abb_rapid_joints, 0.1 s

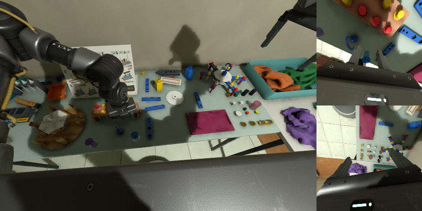R joints 160 45 -140 113 -82 43 -152, 410 -400 1241, 0 0 -100, 93 37 0, 110. L joints 101 16 -114 128 -67 -4 39, 386 131 930, 0 0 -100, 35 -94 0, 44. Torso joints 766. Base. Camera 120 -5 1448, 54 -4 -84, -7 -100 0
T_ROB_R: MoveAbsJ [160.4,45.1,-139.6,113.2,-82.1,42.6,-151.6], vmax, fine, tool0;
T_ROB_R: g_MoveTo 110.0;
T_ROB_L: MoveAbsJ [101.0,16.1,-114.3,128.0,-67.0,-4.1,39.1], vmax, fine, tool0;
T_ROB_L: g_MoveTo 43.8;
Set_torso [765.8];
Set_base [0.0,0.0,0.0];

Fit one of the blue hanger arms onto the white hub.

T_ROB_R: MoveAbsJ [160.3,45.2,-139.5,113.4,-81.9,42.5,-151.2], vmax, fine, tool0;
T_ROB_L: MoveAbsJ [97.0,5.5,-113.9,121.5,-66.1,-5.7,31.4], vmax, fine, tool0;
Set_torso [767.7];
Set_base [-0.1,0.0,0.0];
